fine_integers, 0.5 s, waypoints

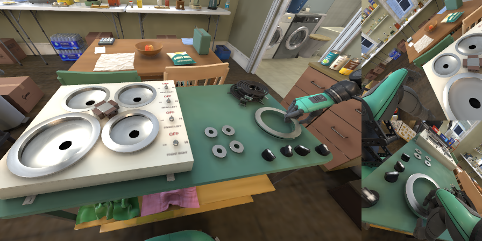R 470 -558 807, 0 -1 -100, 21 98 -1, 20, tips 16 23 106, 17 71 107, 6 44 75, -10 40 66, -21 39 59. L 517 380 1024, 0 0 -100, -100 0 0, 96, tips 15 12 123, 21 -106 124, 4 -106 125, -13 -107 122, -28 -104 102. Base. Head -10 33. Camera 193 -15 1194, 67 -14 -73, -17 -98 4
46960,-55810,80744,-3386,-31215,137,1970,1643,2287,10628,1684,7141,10730,622,4372,7465,-1030,4012,6596,-2114,3861,5948,51692,37972,102387,22191,-22204,-43,9600,1504,1202,12307,2109,-10567,12423,399,-10621,12530,-1254,-10691,12154,-2814,-10438,10222,0,0,0,-1735,5757

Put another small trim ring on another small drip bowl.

47028,-55810,80448,-3397,-31232,145,1244,1743,2787,10628,1684,6642,10730,623,4374,7475,-1011,4022,6536,-2155,3863,5948,51679,37981,102394,22193,-22204,-42,9600,1504,1202,12307,2109,-10566,12423,399,-10620,12530,-1254,-10691,12154,-2814,-10438,10222,6,6,1,-1731,5750
